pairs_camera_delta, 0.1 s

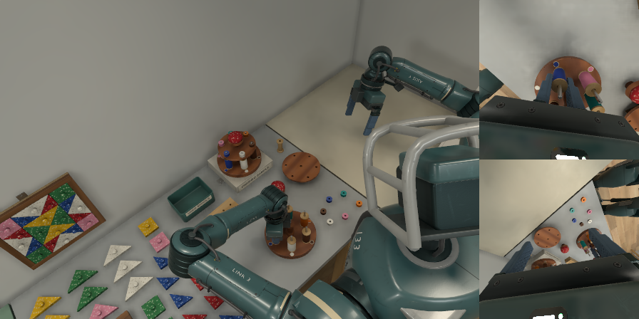R 379 -122 1147, -11 79 60, 24 61 -76, 110. L 115 238 1127, 11 63 77, 9 -78 62, 26. Base. Camera 1089, -12 -63 -77

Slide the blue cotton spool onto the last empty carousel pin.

R: position x=-27 y=-1 z=+5 rotation rx=-1.4 ry=+13.8 rz=+9.1 | L: position x=+0 y=+1 z=+1 grip=-6 | base forward=+0 left=+0 turn_left=+0.0
